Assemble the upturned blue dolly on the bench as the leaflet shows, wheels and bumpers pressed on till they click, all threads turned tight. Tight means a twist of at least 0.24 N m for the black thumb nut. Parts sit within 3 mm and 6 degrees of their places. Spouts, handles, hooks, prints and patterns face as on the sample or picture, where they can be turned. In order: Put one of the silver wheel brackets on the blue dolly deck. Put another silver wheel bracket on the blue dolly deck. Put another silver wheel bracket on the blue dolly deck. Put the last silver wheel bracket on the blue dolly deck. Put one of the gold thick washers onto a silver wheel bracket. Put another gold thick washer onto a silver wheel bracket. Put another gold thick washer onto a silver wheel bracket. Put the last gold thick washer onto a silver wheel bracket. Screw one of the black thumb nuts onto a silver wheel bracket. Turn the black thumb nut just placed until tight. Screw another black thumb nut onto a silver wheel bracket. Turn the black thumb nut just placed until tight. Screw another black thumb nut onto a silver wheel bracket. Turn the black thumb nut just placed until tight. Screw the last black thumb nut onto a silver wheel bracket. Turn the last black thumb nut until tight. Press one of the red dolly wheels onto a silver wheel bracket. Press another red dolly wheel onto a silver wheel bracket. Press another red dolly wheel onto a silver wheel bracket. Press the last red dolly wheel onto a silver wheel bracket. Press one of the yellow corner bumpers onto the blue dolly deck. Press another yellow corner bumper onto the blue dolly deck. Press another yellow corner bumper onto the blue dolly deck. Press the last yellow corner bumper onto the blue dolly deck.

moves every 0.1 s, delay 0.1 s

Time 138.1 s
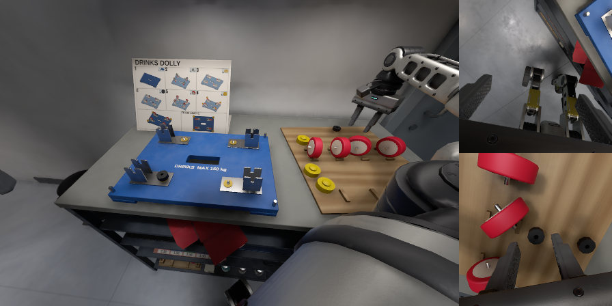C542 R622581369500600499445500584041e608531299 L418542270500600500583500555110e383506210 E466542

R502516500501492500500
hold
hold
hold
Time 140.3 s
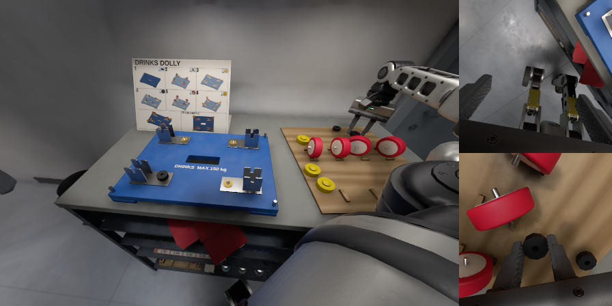C542 R620586370500600500429500570031e608531300 L418542270500600500583500555110e383506210 E466542

R455473497500482500500
R449480495500482500500
R448483493500482501500
R447486492499482501500
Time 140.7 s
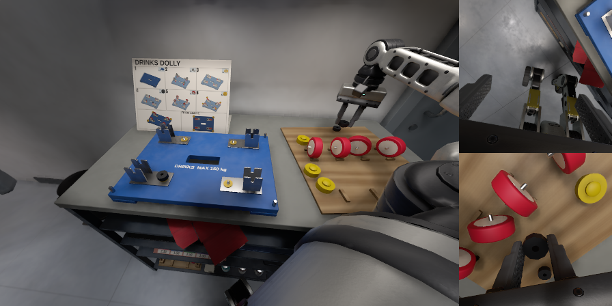C542 R598573368501600500411501546031e609530298 L418542270500600500583500555110e383506210 E466542

R447489490499482501500
R447491488499481500500
R447492486500481501500
R447493484500482501500
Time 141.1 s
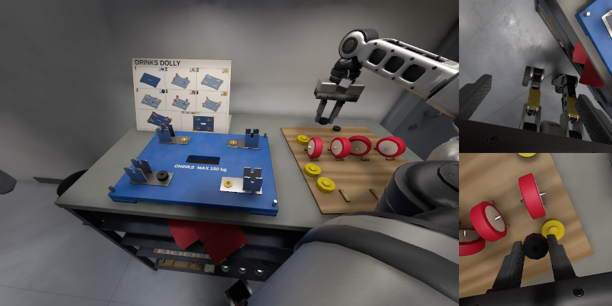C542 R575569364501600500402501519031e607531301 L418542270500600500583500555110e383506210 E466542

R448494482499482500500
R449495479499482500500
R450496478500482501500
R451497476500482501500
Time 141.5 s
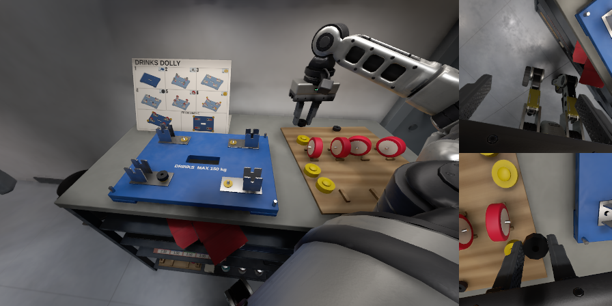C542 R556567356501600500400501496031e604532305 L418542270500600500583500555110e383506210 E466542

R452498474499482500500e485500518 Le500500501
R453499472499482500500
R454499470500482501500
R455501468499482501500
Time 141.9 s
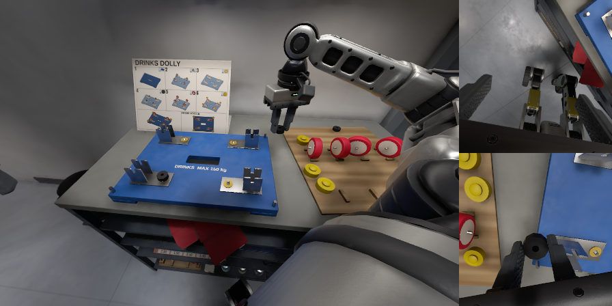C542 R533566343501600500406501466031e596533315 L418542270500600500583500555110e383506210 E466542

R456501467499482500500
R457502466499481500500
R459503464500481501500e469500522
R460505463500482501500e466499520
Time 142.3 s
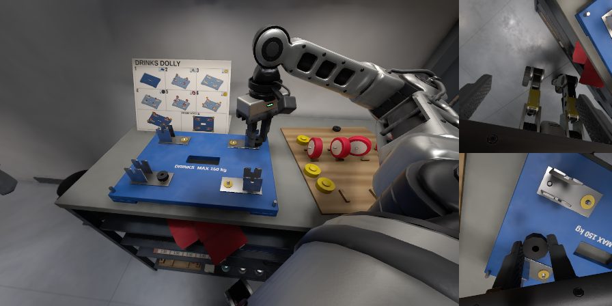C542 R515567329501600500419500442031e583533325 L418542270500600500583500555110e383506210 E466542

R463509464500482500500e463501519
R471519470499483500500
R480528478499484500500
R490528488499488501500
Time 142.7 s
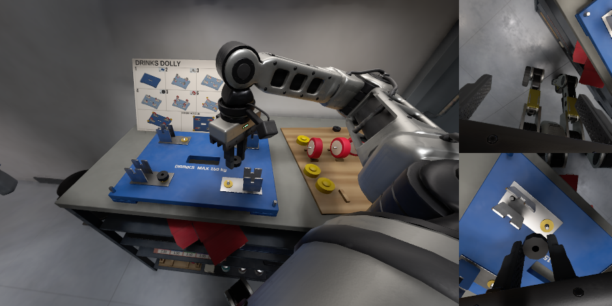C542 R502575316501600500436500423031e570536331 L418542270500600500583500555110e383507210 E466542

R497523496500493501500
R500513500
R500504501500499500500
R500500501
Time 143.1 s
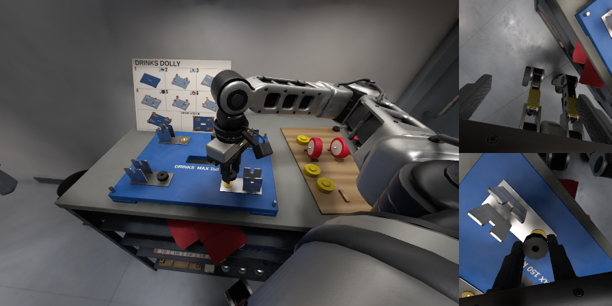C542 R501581315500600500441500419031e570539331 L418542270500600500583500555110e383507210 E466542

hold
hold
R499502501
R498504501
R497504501
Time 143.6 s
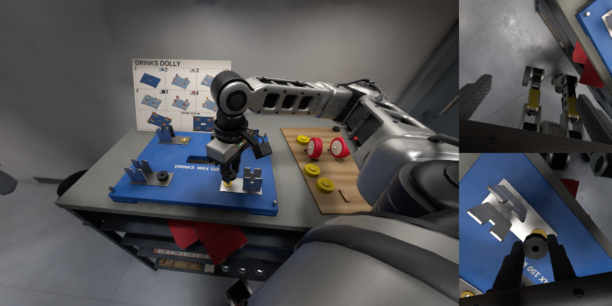C542 R500582315501600499441500419031e570539331 L418542270500600500583500555110e383507210 E466542

R497504501
R497505501
R497505501
R498505500
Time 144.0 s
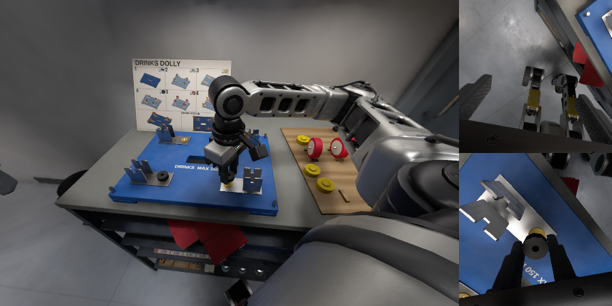C542 R499584316501600500441500419031e569540331 L418542270500600500583500555110e383507210 E466542

R499504500
R500504500
R500504500
R500504500
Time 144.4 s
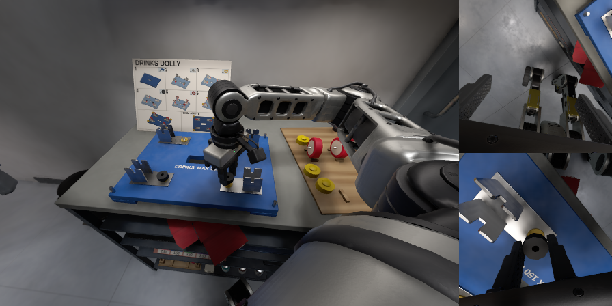C542 R499586316501600499441500419031e569541331 L418542270500600500583500555110e383507210 E466542

R500504500
R500505500
R500504500
R500503500
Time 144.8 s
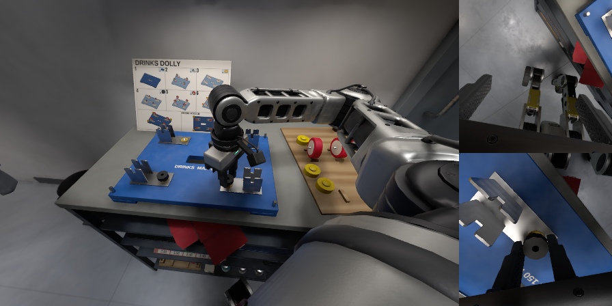C542 R499588316501600499441500419031e569542331 L418542270500600500583500555110e383507210 E466542

hold
hold
R500501500500523500500
R500501500500546500500
R500501501501556500500e501499500
